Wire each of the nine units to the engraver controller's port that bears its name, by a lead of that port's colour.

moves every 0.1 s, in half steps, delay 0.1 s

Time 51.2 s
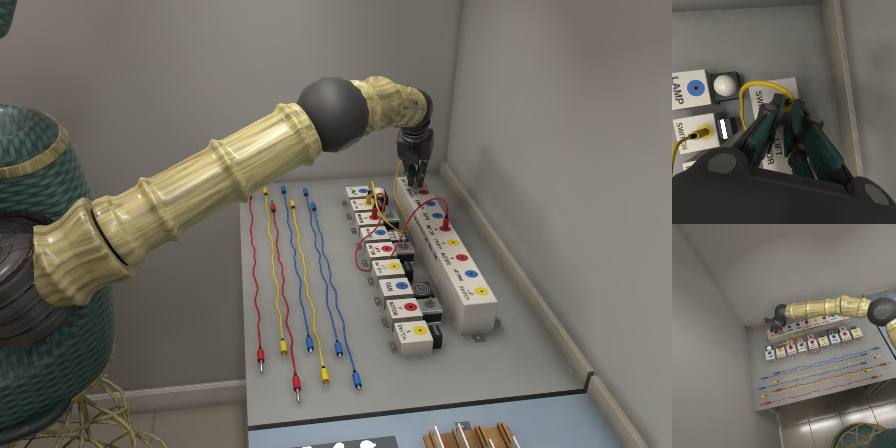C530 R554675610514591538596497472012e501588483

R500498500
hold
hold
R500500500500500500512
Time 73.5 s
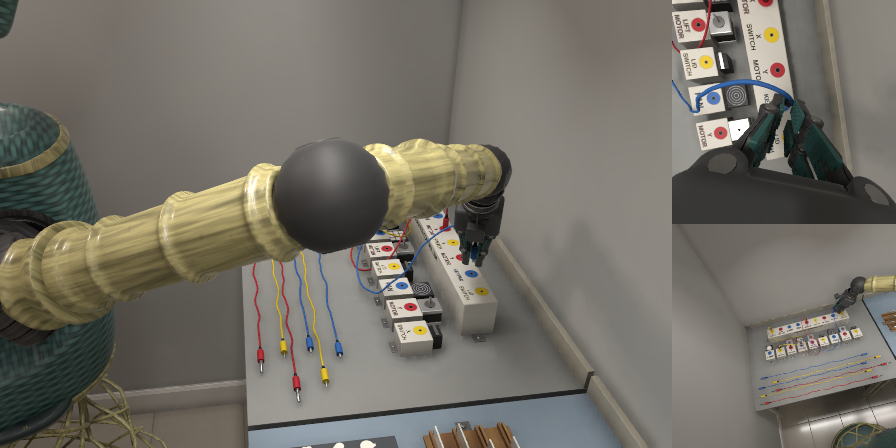C530 R569668507510592538596501472012e501575390

R500534500e508516502
R498522499e507514499
R498518499
R497520501
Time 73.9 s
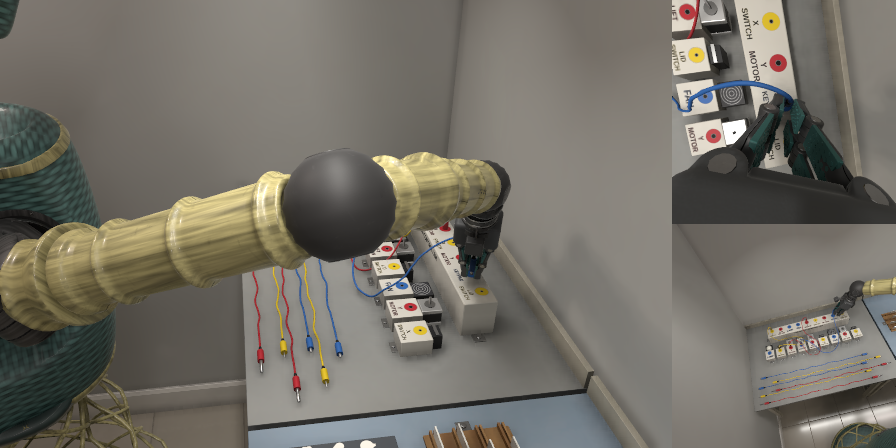C530 R570672507510592538596501472012e503577390

R499524502
R499528502
R499524502
hold
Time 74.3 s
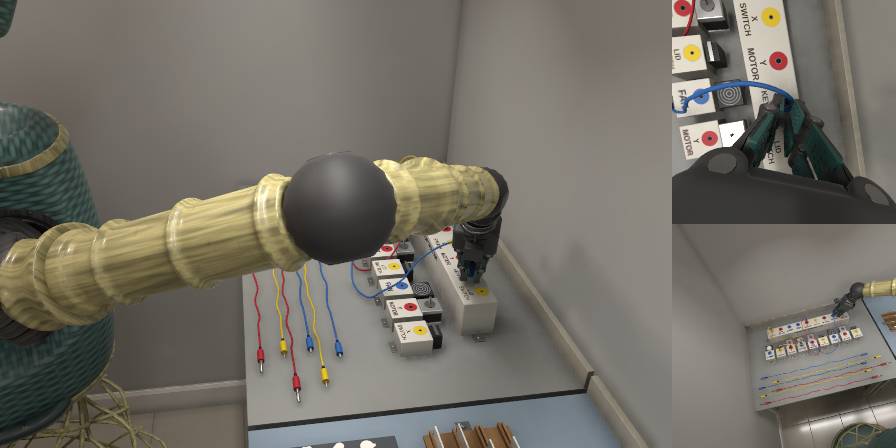C530 R569674507511591539596500471012e503578390

hold
R499518502
R499508502
R499500502
R499498502
hold
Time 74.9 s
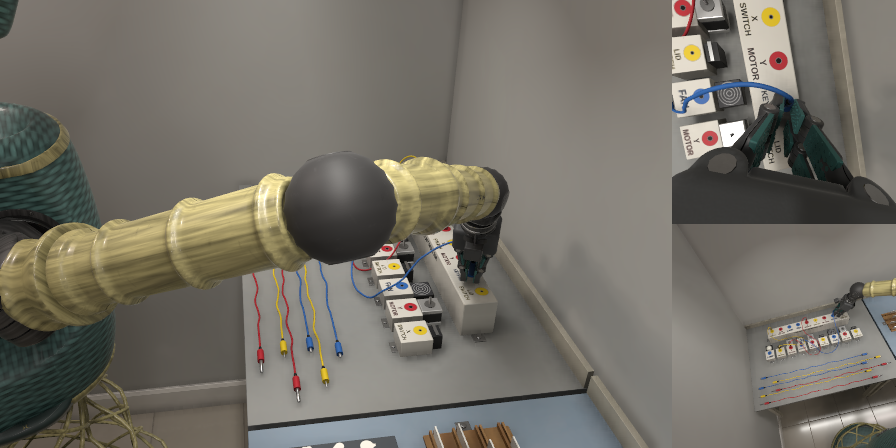C530 R569674507511592538596501471012e503578391

hold
hold
R499498502
hold
R498496503
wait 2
